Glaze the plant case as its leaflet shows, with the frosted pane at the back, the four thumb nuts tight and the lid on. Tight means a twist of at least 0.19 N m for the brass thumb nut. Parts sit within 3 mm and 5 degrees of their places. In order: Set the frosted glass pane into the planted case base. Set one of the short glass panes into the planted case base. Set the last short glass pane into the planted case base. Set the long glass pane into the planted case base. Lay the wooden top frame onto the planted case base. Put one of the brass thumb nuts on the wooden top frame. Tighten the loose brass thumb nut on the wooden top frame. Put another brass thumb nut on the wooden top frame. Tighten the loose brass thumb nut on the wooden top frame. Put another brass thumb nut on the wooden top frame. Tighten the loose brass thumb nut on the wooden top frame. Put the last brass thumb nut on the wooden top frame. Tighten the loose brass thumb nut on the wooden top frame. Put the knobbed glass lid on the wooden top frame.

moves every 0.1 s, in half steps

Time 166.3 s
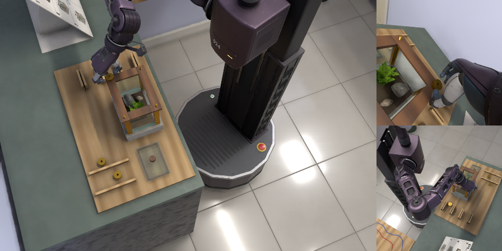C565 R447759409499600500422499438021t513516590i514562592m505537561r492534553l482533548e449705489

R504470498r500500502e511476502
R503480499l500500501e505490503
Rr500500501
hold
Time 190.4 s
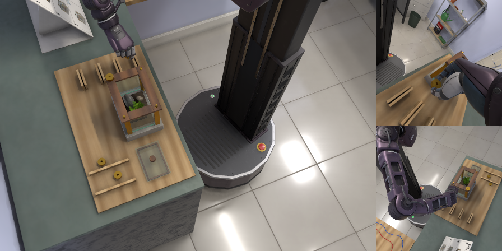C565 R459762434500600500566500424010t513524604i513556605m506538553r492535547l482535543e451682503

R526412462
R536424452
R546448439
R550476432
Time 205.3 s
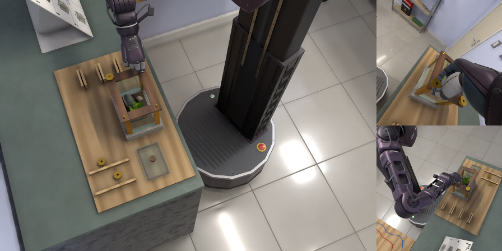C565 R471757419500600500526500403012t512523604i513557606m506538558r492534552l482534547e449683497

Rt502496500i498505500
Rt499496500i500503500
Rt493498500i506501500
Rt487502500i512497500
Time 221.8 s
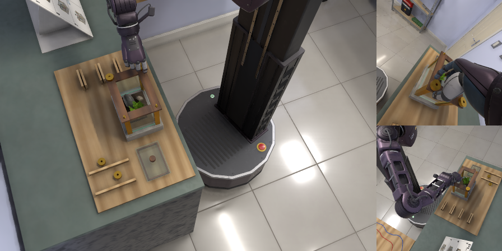C565 R471757418500600500526500403015t503519604i522557606m506537558r492534551l482534546e449683497

Rt492507500i507493500m500500502l500500501
Rt500509500i500492499l500500501
Rt507511500i495489498r500500501l500500501
Rt509511499i494489497
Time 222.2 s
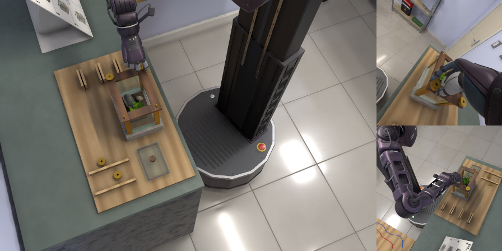C565 R471757418500600500526500403003t500528605i526549606m506537559r492535553l482534548e449683497

Rt508505500i495492498
Rt509505499i495493497
Ri494494497m500500501
Rt509505499i494493497r500500501l500500501
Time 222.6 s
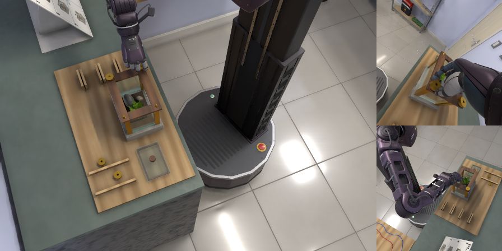C565 R471757418500600500526500403005t503526605i522551606m506537560r492535553l482534548e449683497

Rt510506498i494493497
Rt510507498i494492497
Rt510508497i495492497
Ri496491497
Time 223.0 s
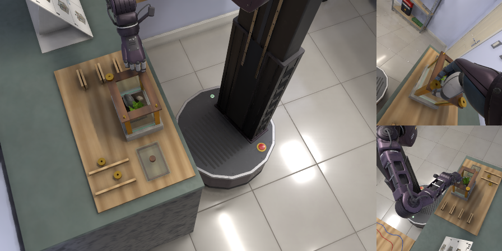C565 R471757418500600500526500403010t510523605i515553606m506537560r492535554l482533549e449683497

Rt507510497
Rt502498500i498502500
Rt501495500i499505500
Rt499495500i500505500
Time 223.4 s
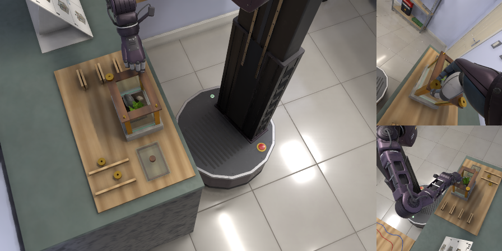C565 R471757418500600500526500403015t512520604i513557606m506537560r492535554l482533549e449683497

Rt495497500i505503500
Rt489501500i510499500
Rt486505500i513495500
Rt490508500i510493500
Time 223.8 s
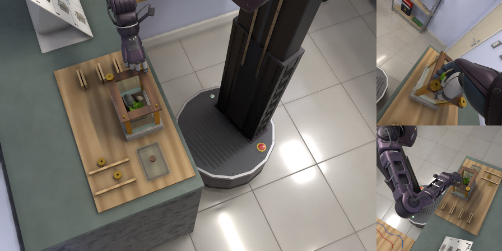C565 R471757418500600500526500403014t500520605i525556606m506537560r492535554l482533549e449683497

Rt497509500i504492499
Rt505510499i497490498
Rt508511499i493489497
Rt508506500i494492498
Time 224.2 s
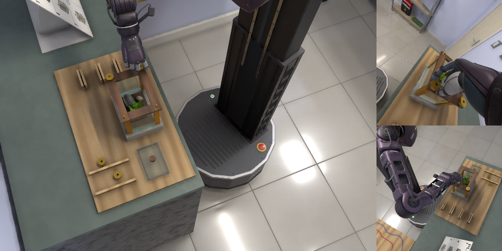C565 R471757418500600500526500403002t500529604i525548605m506537560r492535554l482533549e449683497

Rt508504500i495493498
Rt509505499i496494497
Rt509505499i495494497
Rt509506498i494494497
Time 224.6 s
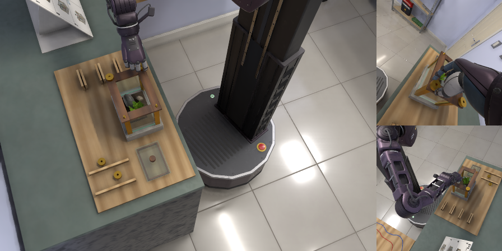C565 R471757418500600500526500403005t503526605i523550606m506537560r492535554l482533549e449683497

Rt510506498i494493497
Rt510507497i494492497
Rt509508497
Rt508509497i497491497
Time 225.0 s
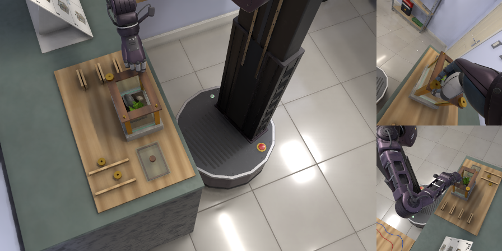C565 R471757418500600500526500403010t509523604i515553606m506537560r492535554l482533549e449683497

Rt503499500i497502500
Rt502496500i499505500
Rt501495500i500505500
Rt497496500i503503500
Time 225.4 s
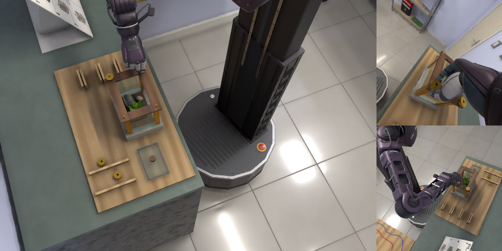C565 R471757418500600500526500403017t513518604i513558606m506537560r492535554l482533549e449683497

Rt491500500i508500500
Rt486504500i512496500
Rt487507500i512494500
Rt493508500i506493500
